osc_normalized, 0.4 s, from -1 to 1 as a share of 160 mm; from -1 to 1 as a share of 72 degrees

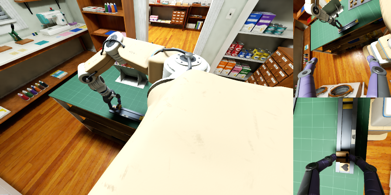R 370 -382 930, -25 -11 -96, 0 99 -12, 27, tips 0 -21 145, 0 23 146. L 289 45 1251, 26 -58 -77, -88 19 -43, 126, tips 0 75 146, 0 -74 147. Base. Head -70 50. Camera 43 -73 1504, 22 -60 -77, -94 -34 0

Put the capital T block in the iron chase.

[0.068, 0.042, -0.069, 0.000, 0.000, 0.000, 0.80, 0.000, 0.000, 0.000, 0.000, 0.000, 0.000, 0.000, 0.000, 0.000, 0.000, 0.000, 0.000, -1.00, 0.000, 0.000, 0.000, 0.000, 0.000, 0.000, 0.000, 0.000, 0.000, 0.000, 0.000]
